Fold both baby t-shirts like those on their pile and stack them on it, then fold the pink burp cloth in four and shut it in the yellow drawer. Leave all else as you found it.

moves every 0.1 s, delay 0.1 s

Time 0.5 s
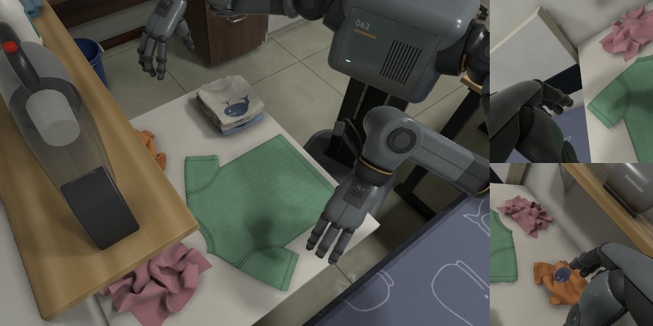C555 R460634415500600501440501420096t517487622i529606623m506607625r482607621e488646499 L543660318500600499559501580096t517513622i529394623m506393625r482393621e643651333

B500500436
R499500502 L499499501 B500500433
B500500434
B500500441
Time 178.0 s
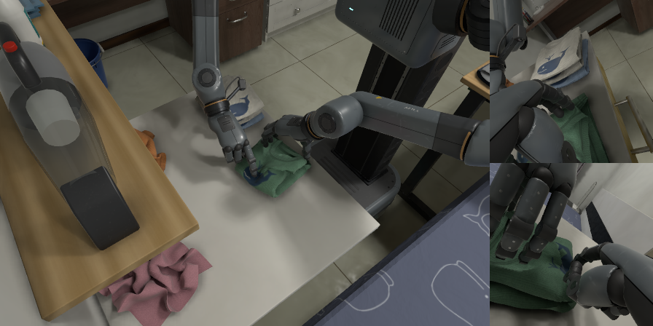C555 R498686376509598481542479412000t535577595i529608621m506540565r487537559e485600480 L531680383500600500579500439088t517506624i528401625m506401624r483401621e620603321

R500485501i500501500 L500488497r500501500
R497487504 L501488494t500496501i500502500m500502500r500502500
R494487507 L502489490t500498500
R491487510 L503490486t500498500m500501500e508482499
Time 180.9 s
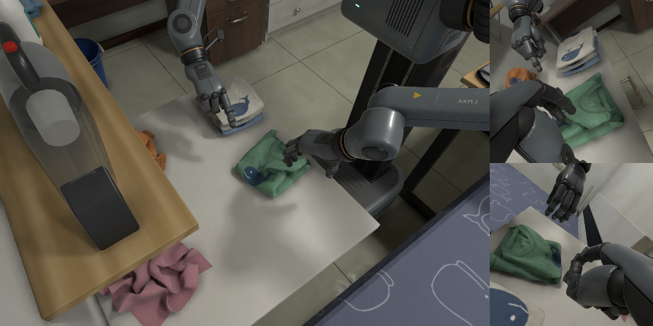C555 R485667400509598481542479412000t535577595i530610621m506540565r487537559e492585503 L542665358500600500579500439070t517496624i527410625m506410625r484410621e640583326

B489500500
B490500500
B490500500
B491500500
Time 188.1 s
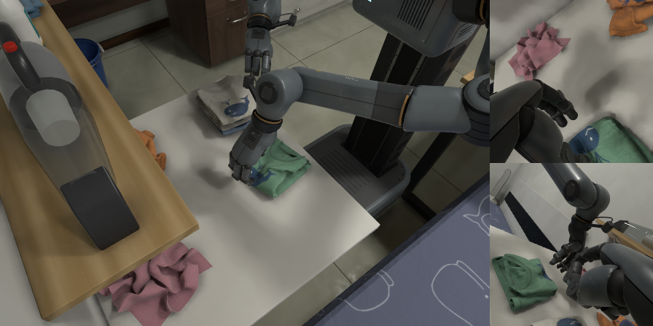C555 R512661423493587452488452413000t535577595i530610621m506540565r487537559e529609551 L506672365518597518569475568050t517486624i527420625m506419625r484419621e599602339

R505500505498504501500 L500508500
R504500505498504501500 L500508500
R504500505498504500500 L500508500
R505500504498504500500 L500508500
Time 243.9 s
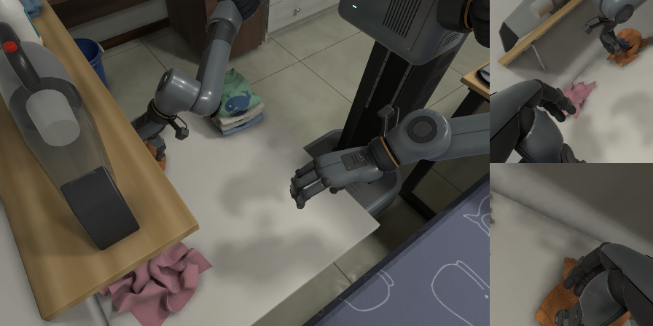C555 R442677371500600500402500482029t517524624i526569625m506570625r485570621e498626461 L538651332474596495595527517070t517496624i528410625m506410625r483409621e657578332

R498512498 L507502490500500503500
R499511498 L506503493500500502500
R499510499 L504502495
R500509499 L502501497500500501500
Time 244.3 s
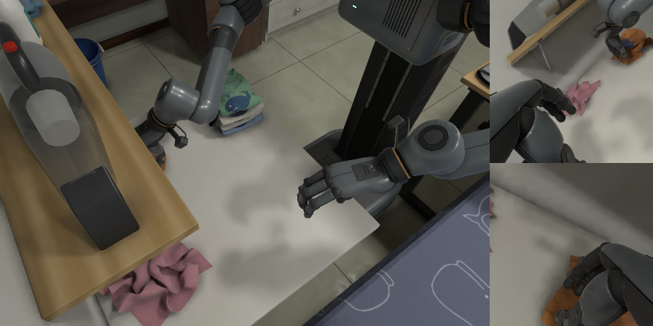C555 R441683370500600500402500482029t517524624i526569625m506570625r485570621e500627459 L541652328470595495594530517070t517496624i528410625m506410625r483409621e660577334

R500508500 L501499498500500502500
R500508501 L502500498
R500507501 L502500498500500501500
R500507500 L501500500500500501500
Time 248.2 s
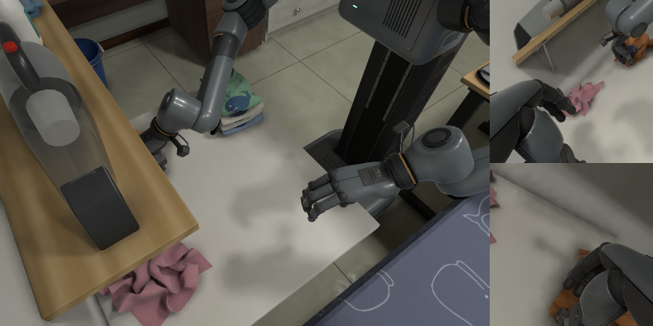C555 R441689370500600500402500482023t517528623i525566624m506567624r486565621e502629457 L542652326467594494593534517070t517496624i528410625m506410625r483409621e660577335

hold
R499504500t501506499i500496500m500497500r500499500 L499500500
Rt501504500i500497500m500498500r500499500
R499504501t500504499i500497499m500497500r500498500
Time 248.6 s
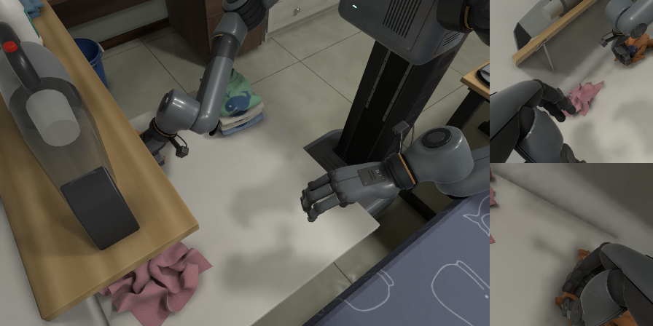C555 R440689370499600500402500482005t518540620i525560623m506563623r486561621e502629457 L542652326467594494593534517070t517496624i528410625m506410625r483409621e660577335

Rt500504499i500496499m500497500r500497500
R499503500t500504499m500497500
R499503500
Rt501505499i500496499m500498500r500499500
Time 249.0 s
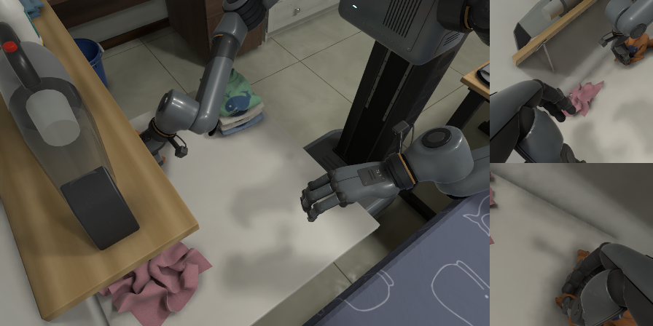C555 R440689370500600500402500482002t518541620i525558623m506560623r486558621e502629456 L542652326467594494593534517070t517496624i528410625m506410625r483409621e660577334

Rm500498500r500499500
Rt501505498i500495499r500498500
Rt500506498m500497500
hold
R500504501
Rt501507498i500495499r500499500
Rm500497500
Ri500494498
Rt501508497r500499500
Ri499493498m500497499
Rr500499500
hold
R503501501m500497499
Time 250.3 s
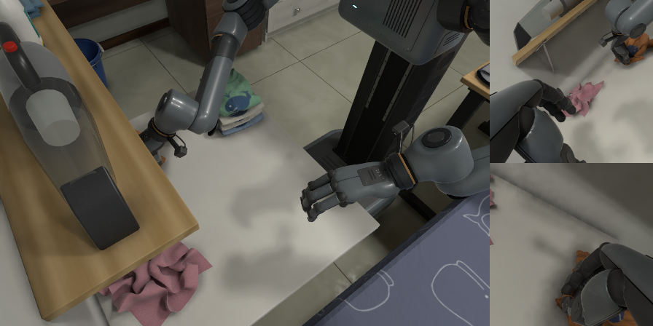C555 R439689370499600500402499482000t518541621i524557624m506558624r487554621e502629456 L542652326467594494593534517070t517496624i528410625m506410625r483409621e660577334

R506496501500500500500t501509497
R508491501500499502500r500499500e494498510
R509487501m500497499
R510484500499498502500
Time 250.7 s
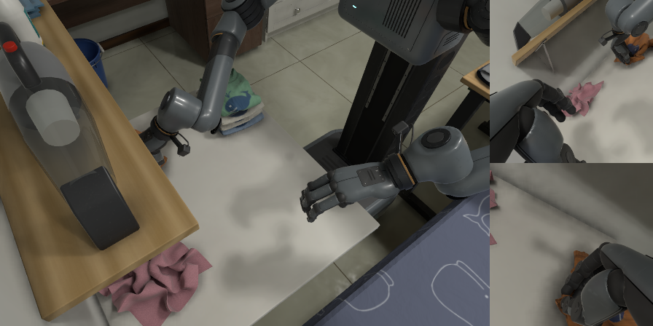C555 R441688370498600500402498481000t518541621i524557624m506557624r487554621e501629459 L542652326467594494593534517070t517496624i528410625m506410625r483409621e660577335

R511483500499498503500
R512482501499498503500
R514481501499498503500
R514479501499497504500
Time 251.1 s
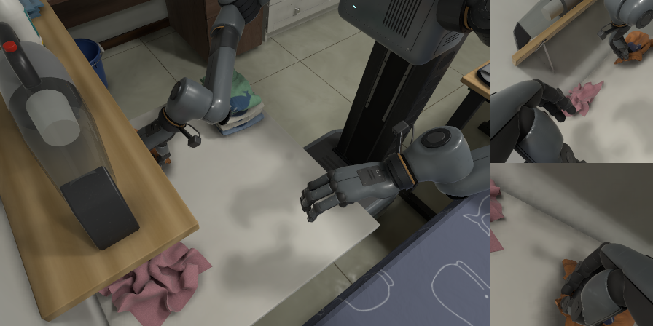C555 R445681370495600499402494479000t518541621i524557624m506557624r487553620e499629464 L542652326467594494593534517070t517496624i528410625m506410625r483409621e660577335

R515478501499497505500
R516477501499497505500
R517477501499496505500
R518476502499495506500e495495511
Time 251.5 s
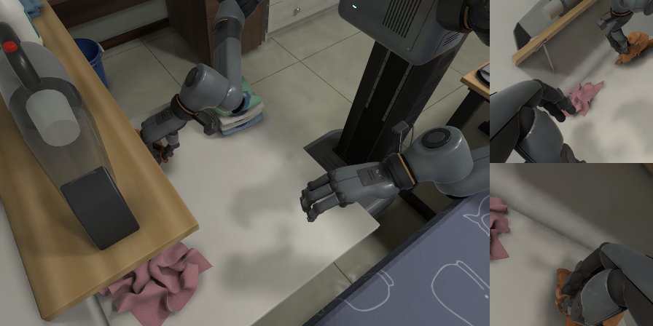C555 R451672370488599496404488475000t518542621i524557624m506557624r487553620e497628468 L542652326467594494593534517070t517496624i528410625m506410625r483409621e660577335

R519475502498494507500e495495512
R520474502497494508500e495495512
R521474503497494508500
R522472502497492509500
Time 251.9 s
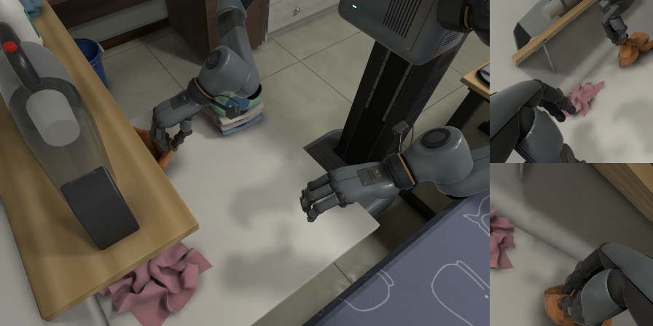C555 R460660371477597492409476467000t518542621i524557624m506557624r487553620e495627474 L542652326467594494593534517070t517496624i528410625m506410625r483409621e660577334

R522472502496492509500
R521472502496492509500
R521471502495492509500
R520470501495492510500e496492510
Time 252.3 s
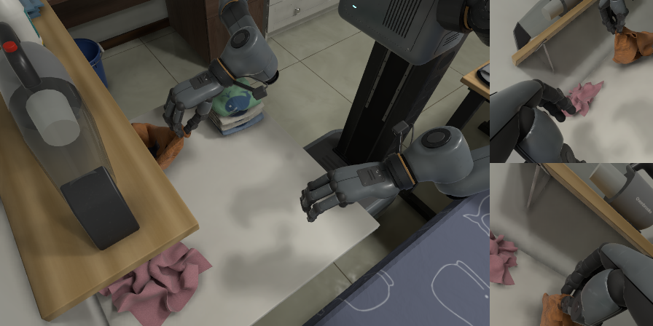C555 R469647371466592483417462459000t518542621i524557624m506557624r487553620e494625479 L542652326467594494593534517070t517496624i528410625m506410625r483409621e660577335

R520469500495492509500
R519469500495492509500
R518468500494492509500m500497499
R518468499493492509500
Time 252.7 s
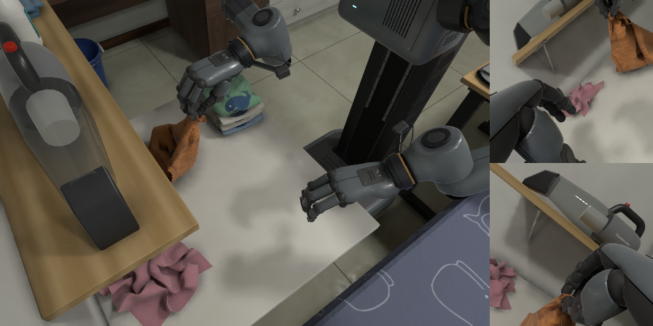C555 R476636371457586473428449454000t518542621i524557624m506557624r487553620e493622483 L542652326467594494593534517070t517496624i528410625m506410625r483409621e660577334

R518468499493492508500e497492506
R516469499494492508500t501509497m500497499e496490506
R515469498494492508500e497491504
R513469498494493507500e497492503
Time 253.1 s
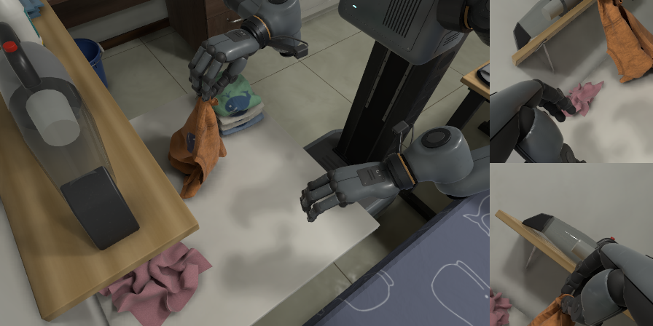C555 R485620370450575458443434451000t518542621i524557624m506557624r487553620e491619486 L542652326467594494593534517070t517496624i528410625m506410625r483409621e660577334

R512469498494494506500i499492498r500499500e497492502
R511470497494494505500i499492497e498492499
R510471497495494504500t501510496m500496498e498492500
R509472497495495504500i499492497e497491499
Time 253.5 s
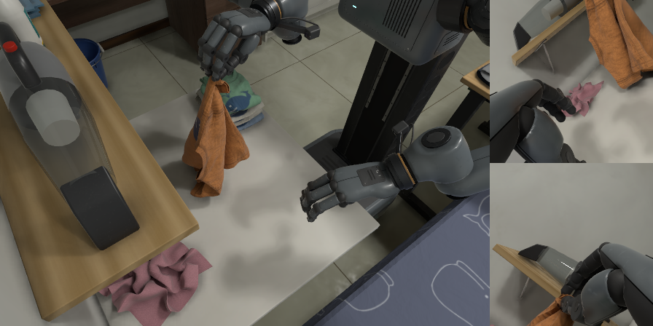C555 R489608369448567448453426452000t518542622i524557624m506556624r487553621e490616486 L542652326467594494593534517070t517496624i528410625m506410625r483409621e660577335

R508472497495495504500
R507473497496496504500m500496499
R507474497496496503500
R506476498496496503500
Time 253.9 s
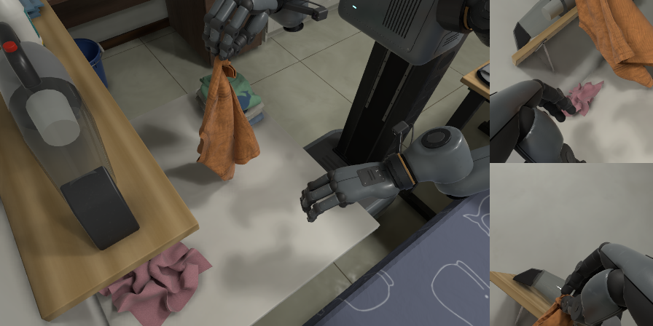C555 R493594367448559438462420454000t518542622i524557624m506556624r487552620e489612485 L542652326467594494593534517070t517496624i528410625m506410625r483409621e660577335

R505478498497496503500
R505478498497497502500e498490497
R504479497497497502500e498489497
R504482497497498502500
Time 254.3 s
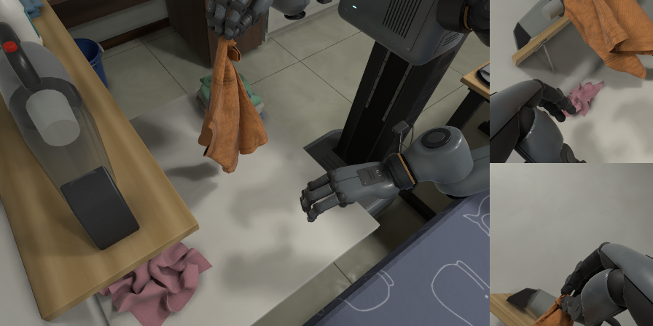C555 R496584366450554433467416457000t518542622i524557624m506556624r487552620e488609484 L542652326467594494593534517070t517496624i528410625m506410625r483409621e660577335

R503484498498498501500
R502485498498498501500
R501486498
R501491499499499501500
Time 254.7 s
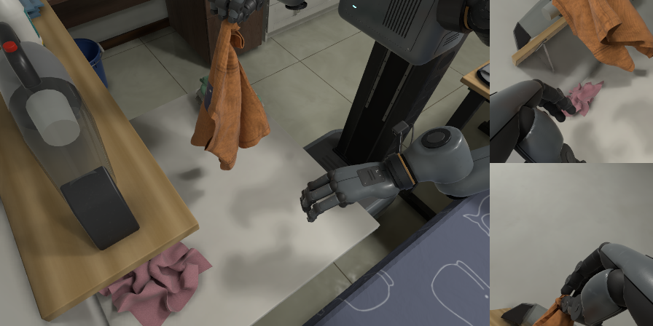C555 R497576364451551429471414458000t518542622i524557624m506556624r487552620e488606483 L542652326467594494593534517070t517496624i528410625m506410625r483409621e660577335

Rr500499500
hold
hold
hold
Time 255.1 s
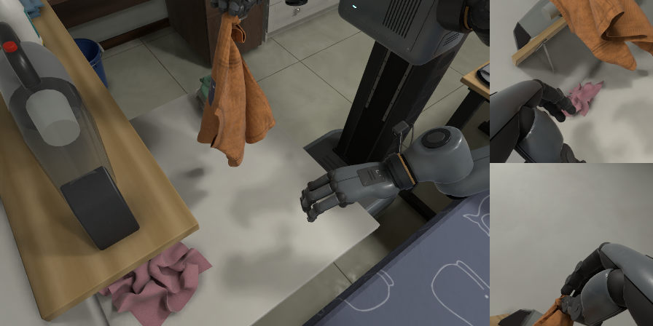C555 R498574364451550429472413459000t518542622i524557624m506556624r487552620e488606482 L542652326467594494593534517070t517496624i528410625m506410625r483409621e660577335

hold
hold
hold
hold
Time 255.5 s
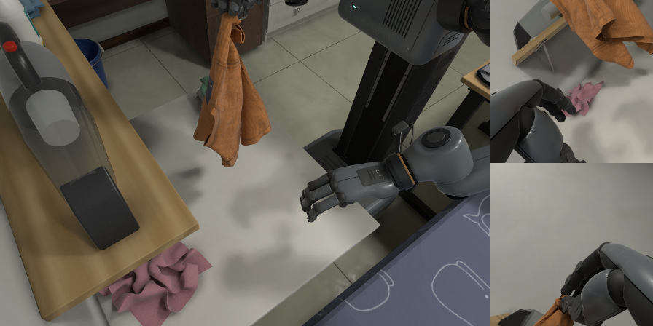C555 R498574364451550429472413459000t518542622i524557624m506556624r487551620e488606482 L542652326467594494593534517070t517496624i528410625m506410625r483409621e660577335

hold
hold
hold
hold
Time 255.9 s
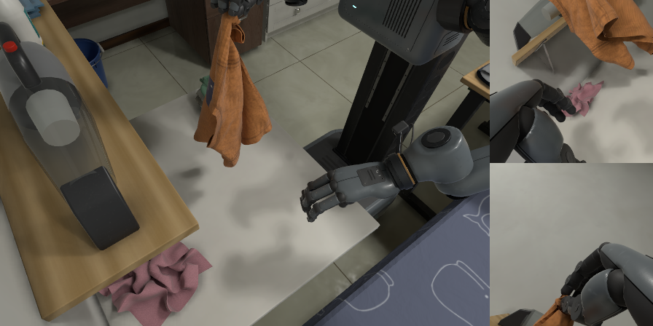C555 R497574364451550429472413459000t518542622i524557624m506556624r487551620e488606482 L542652326467594494593534517070t517496624i528410625m506410625r483409621e660577335

hold
hold
hold
R500500501500498500500 L499500500501500500500t500499500r500501500
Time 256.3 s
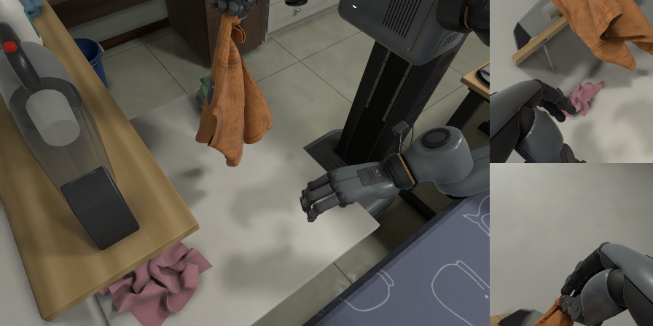C555 R497574364451550429472413459000t518542622i524557624m506556624r487551620e488606482 L542652326467594494593534517070t517496624i528410625m506410625r483409621e660577335

R500499501501496500500 L499501500503500500500t500495500i500502500m500502500r500502500
R498499502501494499500 L498501500505500499500t500499500i500499500m500501500
R498499502501493499500 L498501499506499499500t500495500i500502500m500502500r500502500
R498499502500493500500 L497500500506499499500t500501500i500501500
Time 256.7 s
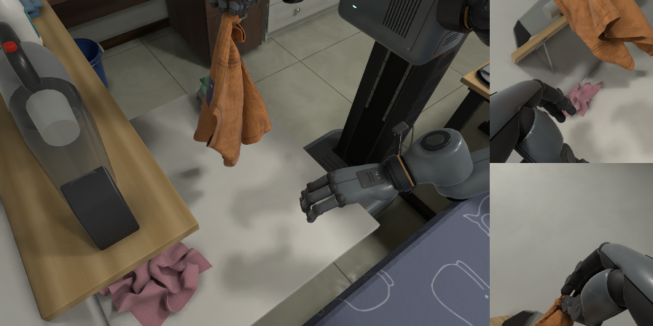C555 R497574364455551427473414457000t518542622i524557624m506556624r487551620e488605485 L542653326467594498593532518066t517494624i527411625m506411625r484411621e660578334

R498499503500492500500 L497501500507499499500t500498500i500501500r500502500
R498499503501491499500 L497502500508500499500t500494500i500503500m500502500
R498498503501491499500e500493518 L496502500508499499500t500501500i500499500m500501500r500502500
R497499503501490500500 L496502500509499499500t500497500i500502500m500502500
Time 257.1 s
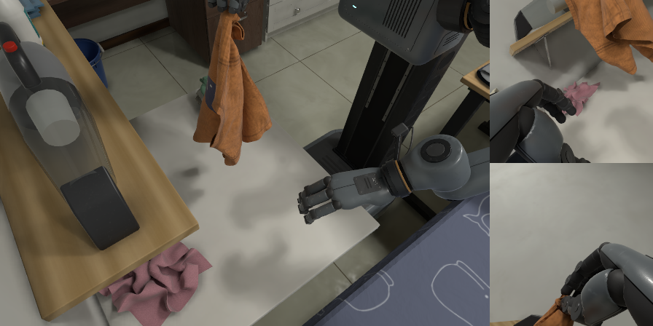C555 R497574365463552423478414453000t518542622i524557624m506556624r487551620e488605491 L540653326468595507593530522064t517492624i527412625m506412625r484412621e658578333

R497498503501489500500 L496502499509499500500t500502500m500502500r500502500
R496499503501488499500 L496504499510498500500t500498500i500500499m500501500
R497499502502488499500 L496503500510498500500t500494500i500502500m500502500r500502500
R497499502502488500500 L495503500511499500500t500501500i500500499m500501500
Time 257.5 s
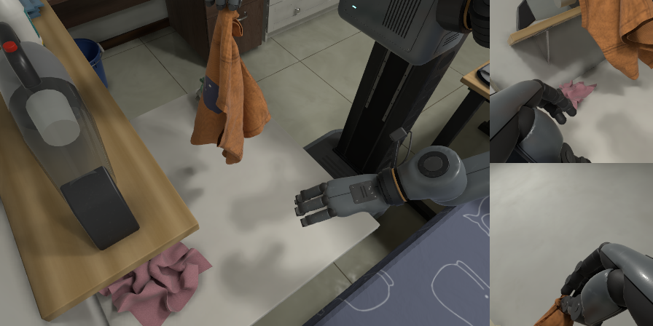C555 R496573366478554419486416448000t518542622i524557624m506556624r487551620e489602498 L538655326469593521593525528060t517490624i527414625m506414625r484415621e656579332

R497498503501487500500 L495503500511499500500t500497500i500504500m500502500
R497498503501487500500 L495504501511498501500t500502500r500501500
R496499503502487500500 L495504500511497502500m500502500r500501500
R497498503502486500500 L495505501512498502500r500501500
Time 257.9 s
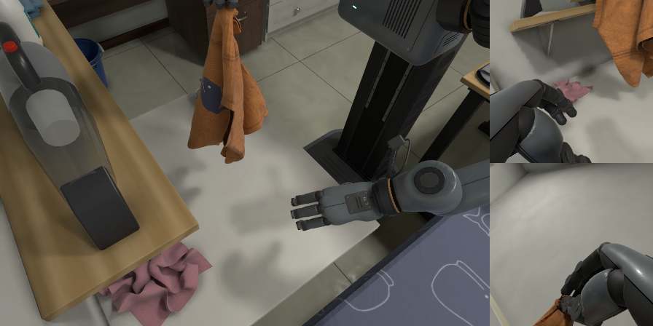C555 R495573367493556417496417445000t518542622i524557624m506556624r487551620e489596504 L536656327468588535592521534055t517488624i527416624m506416625r484416621e653582330

R497498503502486500500 L495504501512498502500m500501500r500502500
R496498503502486500500 L495504500512497502500t500496500i500503500m500501500r500501500e498514497
R496498503501486500500 L495505501512497503500t500499500i500501500m500501500r500501500
R497498503501487500500 L495506501511498503500t500497500i500502500m500502500
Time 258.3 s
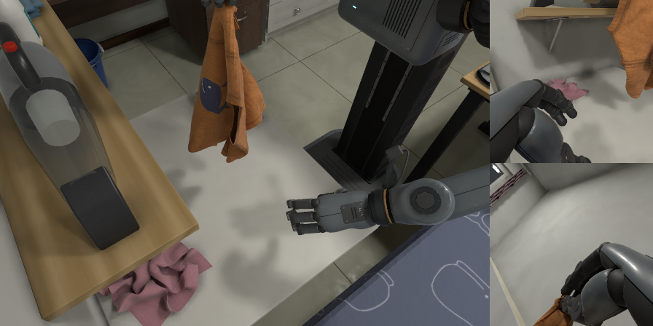C555 R494572368508558419506418443000t518541622i524557624m506556624r487551620e492580507 L534658328464580548590517539055t517489624i527417624m506417625r484417621e652587328

R498499503502487500500 L494506501511498503500t500500499m500501500r500501500
R498499504502487500500 L494505502511497504500i500500501
R498499504502487500500 L494506502511497504500t500501500i500500501m500501500r500501500
R499499503502487501500 L495506503510497503500i500501500
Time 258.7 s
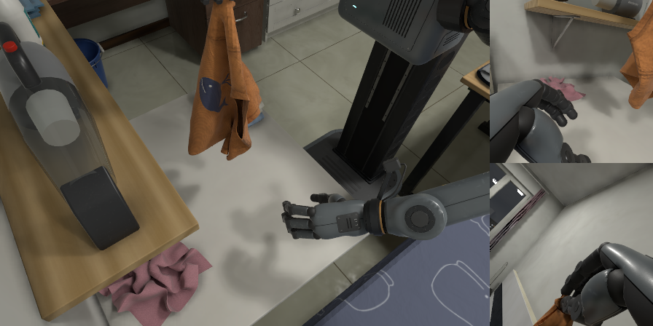C555 R493572370526559424519420444000t518541622i524557624m506556624r487551620e493570504 L531660329458568561588514546051t517487623i527419625m506419625r484418621e651593327

R500499503502487501500 L495505503510498504500t500499501i500500499r500501500
R500499503502488501500 L495505502509498504500t500499500i500500499
R499499503501489500500 L495506502508497504500
R500499503501490500500 L495505503508497504500
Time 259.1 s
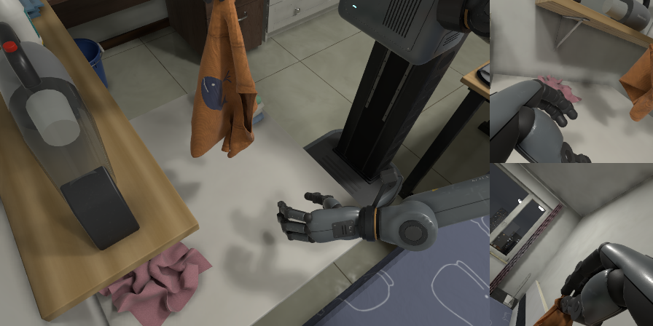C555 R494571371539562432530422446000t518542622i524557624m506555624r487551620e492568499 L529662330452555568586511550050t517487624i527420624m506419625r484419621e650599327

R500499503501490501500 L496505503508498503500
R500498503501491501500 L496504503507498503500
R500499502501491500500 L496504502507498503500
R500499502500492500500 L497504502506498503500
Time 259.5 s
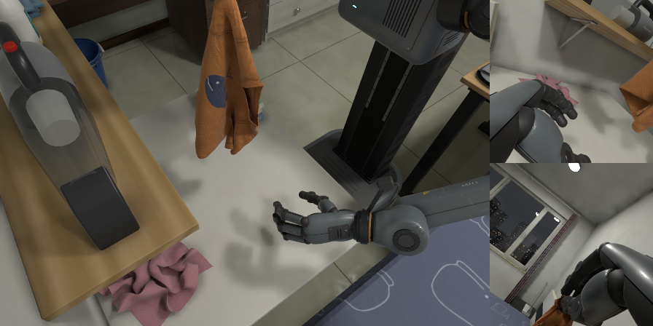C555 R494571373548563439539423450000t518542622i524557624m506555624r487551620e491568493 L527664332447545573583510554050t517486624i527420624m506420625r484419621e649605327

R500499502500493501500 L497504502505499503500
R500499502501494501500 L497503502504499503500
R501499501501495500500 L497503502504499502500
R501500501 L499501501502499501500
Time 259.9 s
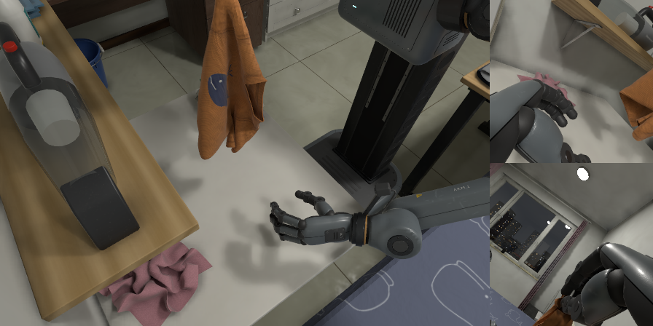C555 R494571374553564445545423454000t518542622i524557624m506555624r487551620e491568488 L525665332444536575582509557050t517486624i527420624m506420625r484419621e648610328

hold
hold
hold
hold
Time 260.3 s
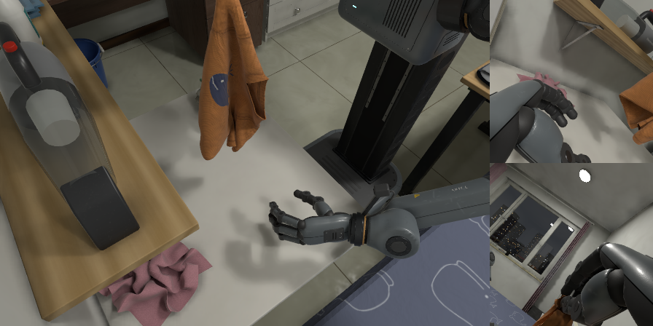C555 R494571374555564446545423455000t518542622i524557624m506555624r487551620e491568487 L525665333443534575581509558050t517486624i527420624m506420625r484419621e648611328

hold
hold
hold
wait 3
L497500505
